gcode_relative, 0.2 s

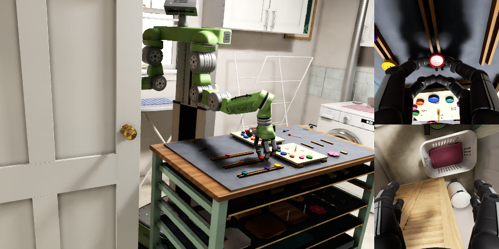R 477 -338 80, 0 0 -100, 49 87 0, 126, tips 18 -74 147, 18 74 147, -18 74 147, -18 -74 147. L 202 678 33, -16 10 -98, -49 -87 0, 22, tips 19 19 146, 18 -19 146, -18 -6 142, -18 6 142. Base. Camera 1425 1238 522, -74 -62 -27, -65 76 6

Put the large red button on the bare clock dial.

T2 G91 G1 X0.0 Y0.0 Z0.0 A0.0 B0.0 C0.0 S7.3
T2 M100 (middle) 0.0 0.2 1.1
